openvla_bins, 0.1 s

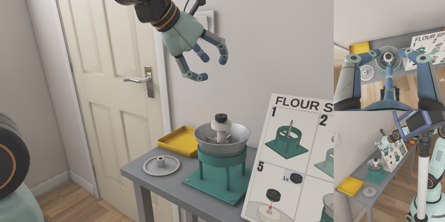R 101 -111 609, 64 47 61, 24 63 -74, 45, tips 0 -31 147, 27 15 147, -26 15 147. Base. Camera 457, -9 -94 -34

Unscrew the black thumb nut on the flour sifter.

128 128 128 128 128 128 82 128 128 128 128 128 128 128 128 128 135 127 128
